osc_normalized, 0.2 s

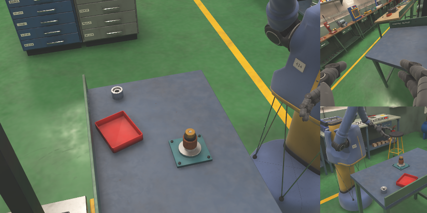R 477 286 1104, 82 35 -44, 20 -91 -37, 126, tips 0 -76 177, 15 73 178, -15 73 178. Base. Camera 1358 667 1886, -40 -64 -66, -82 57 -5

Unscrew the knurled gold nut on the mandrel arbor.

[0.134, -0.139, -0.029, 0.359, 0.293, -0.254, -0.46, 0.000, 0.023, 0.003, 0.000, -0.046, 0.003, 0.000, -0.046, 0.003, 0.000, 0.000, 0.000]
